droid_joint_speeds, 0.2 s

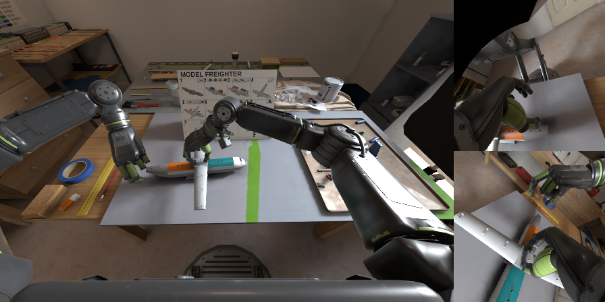R joints 77 13 -79 85 94 -64 -30, 434 100 93, 0 0 -100, -13 99 0, 24, tips 15 27 125, 23 65 126, 6 67 125, -10 40 66, -22 39 59. L joints 85 59 -82 97 122 -109 -109, 362 286 135, 0 1 -100, 90 43 0, 55, tips 15 -11 124, 23 -82 125, 6 -82 125, -10 -41 66, -22 -39 60. Torso joints 278. Base. Head 0 49. Camera 97 1 536, 65 0 -76, 0 -100 0

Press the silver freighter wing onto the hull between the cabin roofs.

[0.09, 0.01, 0.07, 0.05, 0.05, -0.09, 0.07, 0.58, 0.003, -0.037, 0.002, 0.002, 0.049, -0.002, 0.000, 0.046, -0.001, 0.000, 0.000, 0.000, 0.000, 0.000, 0.000, 0.00, 0.01, 0.00, 0.02, 0.00, 0.00, 0.01, 0.42, 0.000, 0.000, 0.000, 0.000, 0.000, 0.000, 0.000, 0.000, 0.000, 0.000, 0.000, 0.000, 0.000, 0.000, 0.000, 0.000, 0.000, 0.000, 0.00, 0.00, 0.00]
